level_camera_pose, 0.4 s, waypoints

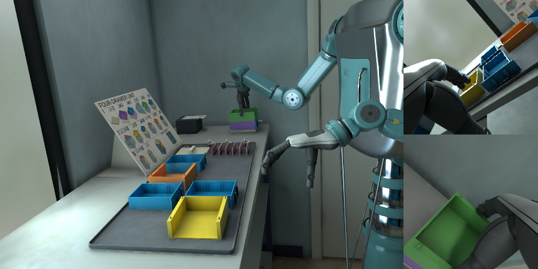R 181 292 1598, 0 100 -2, 28 2 96, 96, tips 16 -14 122, 21 113 120, 4 112 123. L 180 301 746, -42 91 1, 91 42 -2, 96, tips 15 12 123, 21 -106 124, 4 -106 125. Base. Camera 1184, -2 23 97, 100 9 0
R545573649500600498528502596096t500500500i500500500m500500500 L545575436458591501591542498096t500500500i500500500m500500500 B500500500

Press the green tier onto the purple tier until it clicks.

Rt500498499i500502499m500502499
